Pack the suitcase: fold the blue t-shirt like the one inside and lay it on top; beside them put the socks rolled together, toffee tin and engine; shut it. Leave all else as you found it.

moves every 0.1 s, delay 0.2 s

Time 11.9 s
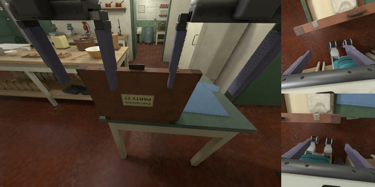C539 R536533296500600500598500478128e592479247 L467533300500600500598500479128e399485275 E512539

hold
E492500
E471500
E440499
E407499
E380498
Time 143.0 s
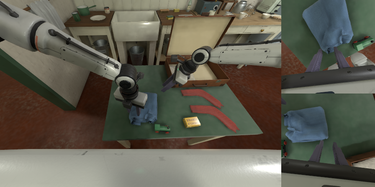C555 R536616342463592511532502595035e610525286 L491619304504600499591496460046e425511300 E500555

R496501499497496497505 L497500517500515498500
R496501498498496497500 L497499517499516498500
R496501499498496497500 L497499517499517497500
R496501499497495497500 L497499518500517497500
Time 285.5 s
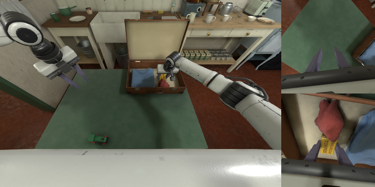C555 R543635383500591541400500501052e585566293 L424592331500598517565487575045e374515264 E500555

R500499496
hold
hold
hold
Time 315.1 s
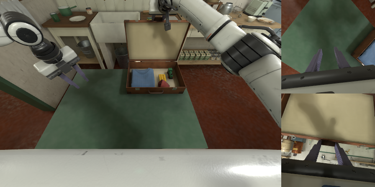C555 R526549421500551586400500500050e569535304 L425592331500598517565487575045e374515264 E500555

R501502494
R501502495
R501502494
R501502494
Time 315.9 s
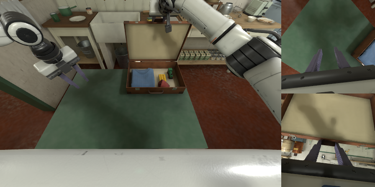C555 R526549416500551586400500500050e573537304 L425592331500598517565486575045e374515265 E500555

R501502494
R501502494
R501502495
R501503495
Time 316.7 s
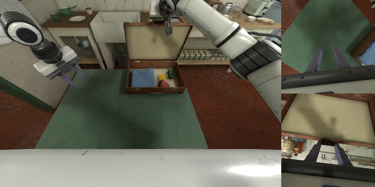C555 R526549410500551586400500500050e577538303 L425592331500598517565486575045e374515265 E500555

R501503495
R501503495
R501503495
R501503495
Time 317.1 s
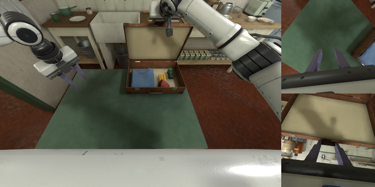C555 R526549408500551586400500500050e579539302 L424592331500598517565486575045e374515265 E500555

R501503495
R501503495
R501503495
R501503494
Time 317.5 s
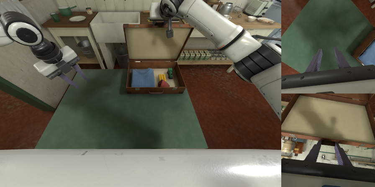C555 R526550406500551586400500500050e581540302 L425592331500598517565487575045e374515265 E500555

R501503494
R501503495
R500503495
R500503495
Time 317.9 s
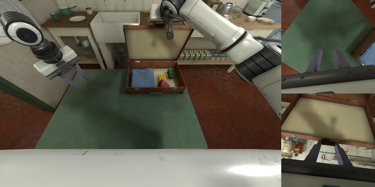C555 R526550403500551586400500500050e582541301 L425592331500598517565486575045e374515265 E500555

R500503495
R501503495
R501504495
R500503495
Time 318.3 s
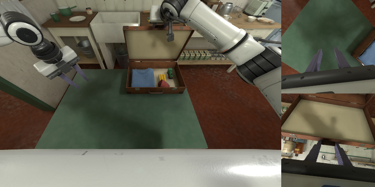C555 R526551401500551586400500500050e583541301 L425592331500598517565486575045e374515265 E500555

R500503497
hold
hold
hold
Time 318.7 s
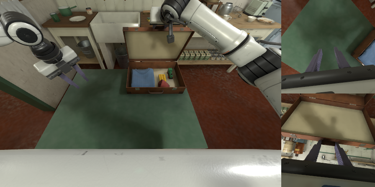C555 R526551399500551586400500500050e584542300 L424592331500598518565486575045e374515265 E500555

hold
R500502500
R500503498
R501504497
R501505496498499500500
R501506495
R501505496
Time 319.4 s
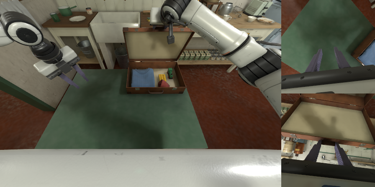C555 R526552398500551586400500500050e585542300 L425592331500598518565486575045e374515265 E500555

R501505496
R501506496
R501505496
R501506496
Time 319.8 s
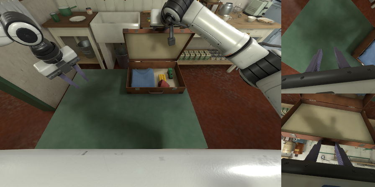C555 R526552395500551586400500499050e587543300 L425592331500598518565486575045e374515265 E500555

R501506496
R501506496
R501506496
R501506496
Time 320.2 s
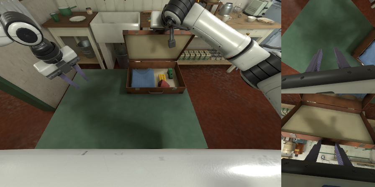C555 R526553393500551586400500499050e588544299 L425592331500598518565486575045e374515265 E500555

R501506496
R501505496
R501505496
R501505496
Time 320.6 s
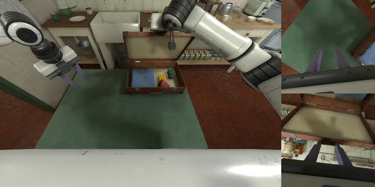C555 R526554391500551586400500500050e589545299 L425592331500598518565486575045e374515265 E500555

R501506496
R501506496
R501505496
R501505497
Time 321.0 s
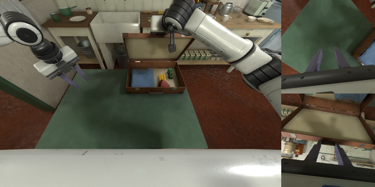C555 R526555389500551586400500500050e590545298 L425592331500598518565486575045e374515265 E500555

R501505497
R501505496
R501505496
R501505496499500500500
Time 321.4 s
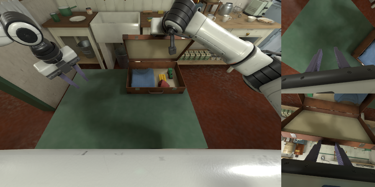C555 R526556386500551586400500500050e591546297 L425592331500598518565486575045e374515265 E500555

R501505496
R501505496
R501505497
R501505497
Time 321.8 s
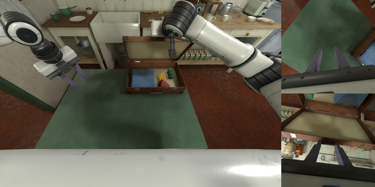C555 R526558384500551586400500500050e592547297 L425592331500598518565486575045e374515265 E500555

R501505496
R501505496
R501505497
R501505496
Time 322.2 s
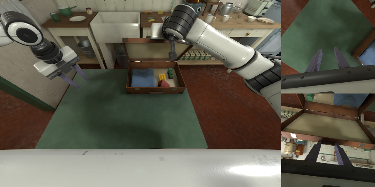C555 R526559382500551586400500500050e592548296 L425592331500598517565486575045e374515265 E500555

R501505496
R501505497
R501505497
R501505497
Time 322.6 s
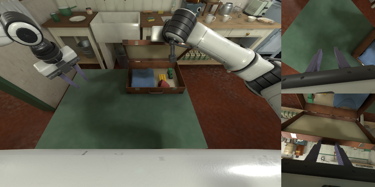C555 R526560380500552586400500500050e593549296 L425592331500598517565486575045e374515265 E500555

R501504497
R501505497
R501505496
R501505496
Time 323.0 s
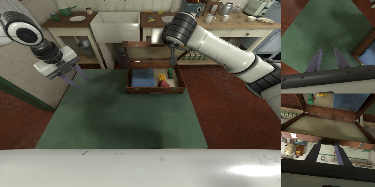C555 R526562378500552586400500500050e594550295 L425592331500598517565486575045e374515265 E500555

R501504497
R501504497
R501504497
R501504496
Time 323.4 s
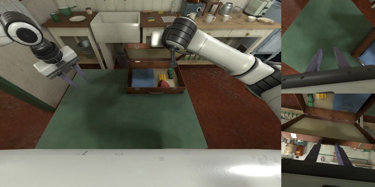C555 R526563376500552586400500500050e595551294 L425592331500598517565486575045e374515265 E500555

R501504496
R501504497
R501504497
R501504497
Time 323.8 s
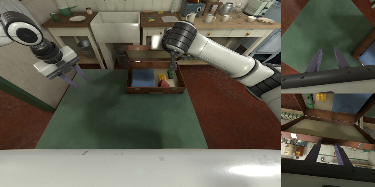C555 R526565373500552586400500500050e595552294 L425592331500598517565487575045e374515265 E500555

R501504497
R501504496
R501504496
R501503497
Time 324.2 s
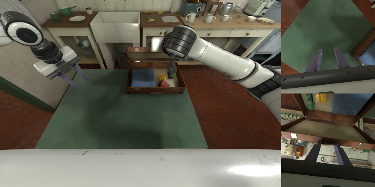C555 R526566372500552586400500500050e596553293 L425592331500598517565486575045e374515265 E500555

R501503497
R501503497
R501504496
R501504496
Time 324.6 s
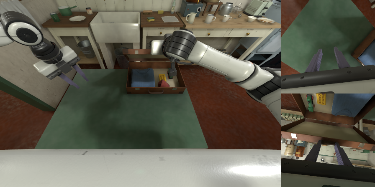C555 R526568369500552585400500500050e596554293 L425592331500598517565487575045e374515264 E500555

R501503497
R501503497
R501503496
R501503496
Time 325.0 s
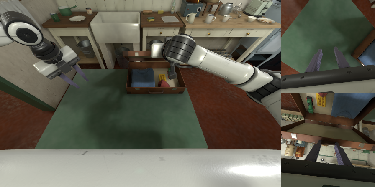C555 R526570368500552586400500500050e597555292 L425592331500598517565487575045e374515264 E500555

R501503496
R501503496
R501503497
R501503497
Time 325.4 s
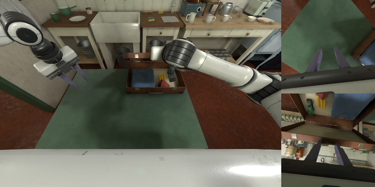C555 R526572366500552585400500500050e597556291 L425592331500598517565487575045e374515264 E500555

R501503496
R501503496
R501503496
R501503496
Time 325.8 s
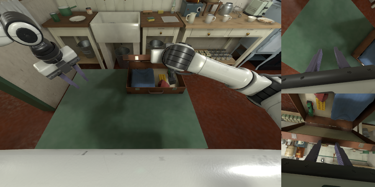C555 R526574364500552585400500500050e598557290 L425592331500598517565487575045e374515264 E500555

R501502496
R501502496
R501502496
R501503496
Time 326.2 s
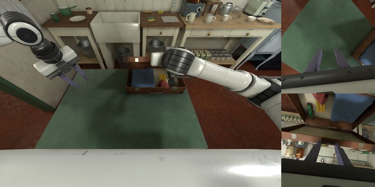C555 R526576363500552585400500500050e598558290 L425592331500598517565487575045e374515264 E500555

R501503496
R501502496
R501501496
R500500497
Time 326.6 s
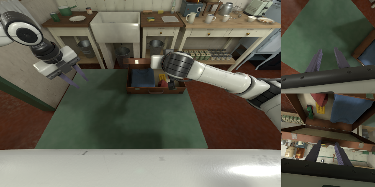C555 R526578361500552585400500500050e599559289 L425592331500598517565487575045e374515264 E500555

hold
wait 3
R500498499
R501499498
R501501497e501498500
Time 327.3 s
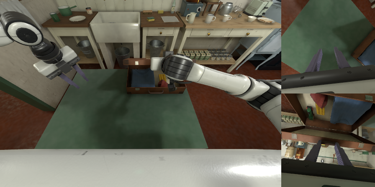C555 R526578360500552585400500500050e599560289 L424592331500598517565487575045e374515264 E500555

R501502496500501500500e501496501
R501502496e502496501
R501502496e502496501
R501502496e502495501
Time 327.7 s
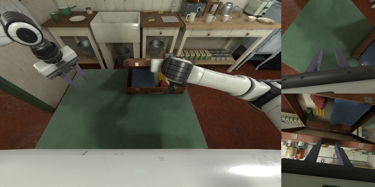C555 R527580359500552586400500500050e600559289 L425592331500598517565487575045e374515264 E500555

R501502497e503495501
R501503496e502493502
R501503496e502493502
R501502496e501493502
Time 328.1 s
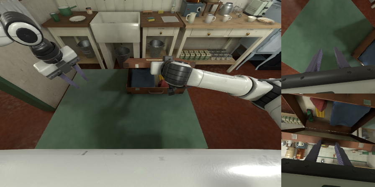C555 R527582358500552586400500500050e601557289 L425592331500598517565487575045e374515264 E500555

R501502496e501493502
R501502496e502493502
R501503496e501491503
R501503496e500491503
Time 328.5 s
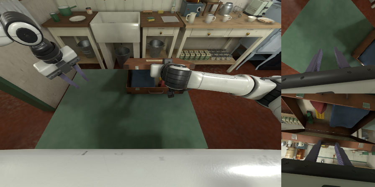C555 R527584357500552586400500500050e601555289 L425592331500598517565487575045e374515264 E500555

R501503496e500491503
R501503496e500491503
R501503496e500490503
R500503496e499491503
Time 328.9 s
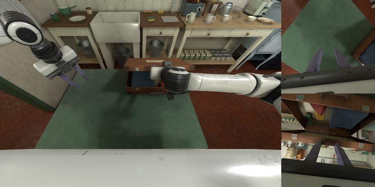C555 R527586355500551586400499500050e602551290 L425592331500598517565487575045e374515264 E500555

R501504496e499491503
R501504496e499491503
R501504496e499491503
R501504496500500499500e498491503
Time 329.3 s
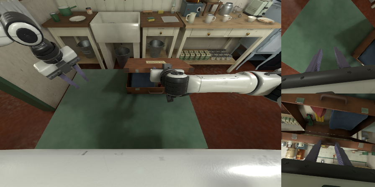C555 R527589354500551586400499500050e602548291 L425592331500598517565487575045e374515264 E500555

R500504496e499492503
R500504496e497490504
R501504496e497488504
R501504496e498490503
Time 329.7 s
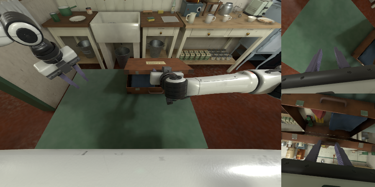C555 R526590353500550587400499500050e601545292 L424592331500598517565487575045e374515264 E500555

R500504496e498491503
R500505496e496490504
R500504497e496489504
R500504497e495489504
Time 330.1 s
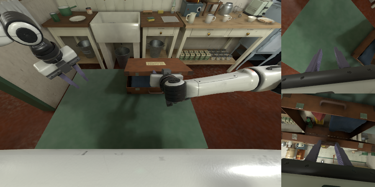C555 R526593352500550586400500500050e600541293 L424592331500598517565487575045e374515264 E500555

R501504497e494489504
R501505497e495492503
R500505497e496492503
R500505497e494490504
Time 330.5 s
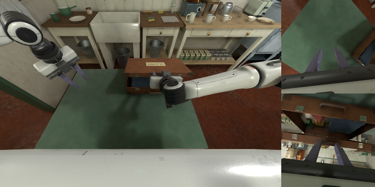C555 R527595351500550586400500500050e599538294 L425592331500598517565487575045e374515264 E500555

R500506497e494490504
R500505497e494489504
R501505497e493491504
R500505497e494493503
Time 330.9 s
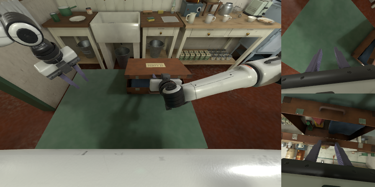C555 R527597350500550586400500500050e596534296 L424592331500598517565487575045e374515264 E500555

R500504497e494492503
R500505497e491490504
R500505497e491490504
R500505497e493493503
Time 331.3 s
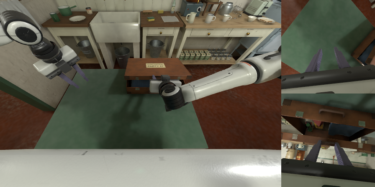C555 R527600349500550586400500500050e593531297 L425592331500598517565487575045e374515264 E500555

R501506497e491493503
R501506497e490492503
R500504498e491492503
R500505498e491494503
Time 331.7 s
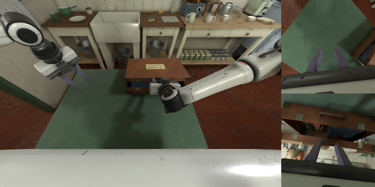C555 R527602349500550586400500500050e590528299 L425592331500598517565487575045e374514265 E500555

R500505498e490493503
R501505498500501500500e490494503
R501505498e493497502
R501505498e493497502
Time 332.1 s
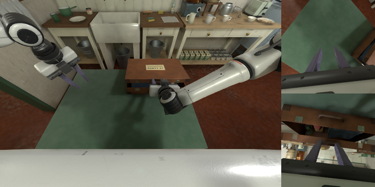C555 R527605348500550587400500500050e587526300 L424592331500598517565487575045e374515265 E500555

R500506498e490494503
R500505498e489493503
R500505498e492497502
R500505498e492498502
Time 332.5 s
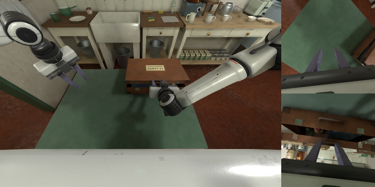C555 R526607347500550587400500500050e583524301 L424592331500598517565487575045e374515264 E500555

R500505498e492498502
R500505498e490497502
R501505498e490496502
R500505499e491497502
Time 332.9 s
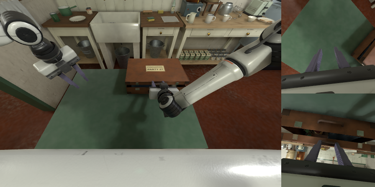C555 R526609347500550587400500500050e579523302 L424592331500598517565487575045e374515264 E500555

R500506498e491498502
R500506499e491499502
R501505499e491499501
R501504499e491498501
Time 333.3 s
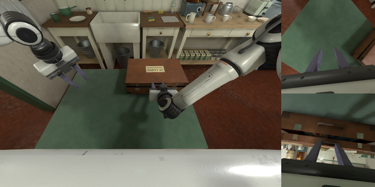C555 R526612346500550587400500500050e576523302 L424592331500598517565487575045e374515264 E500555

R501505499e491500501
R501505499e491501501
R501506499e491501501
R500505499e492500501
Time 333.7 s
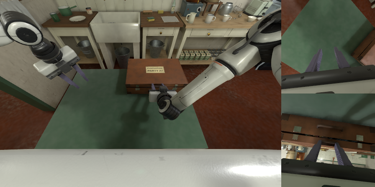C555 R527614346500550587400500500050e572522303 L424592331500598517565487575045e374515264 E500555

R500504499e493500501
R501505499e495500501
R501507499e496502501
R501507499499500500500e496505500
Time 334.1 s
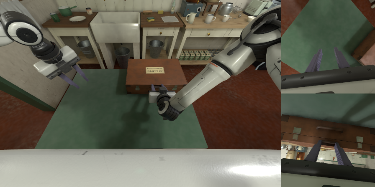C555 R527615346500549587400500500050e570522304 L424592331500598518565486575045e374515265 E500555

hold
hold
hold
hold
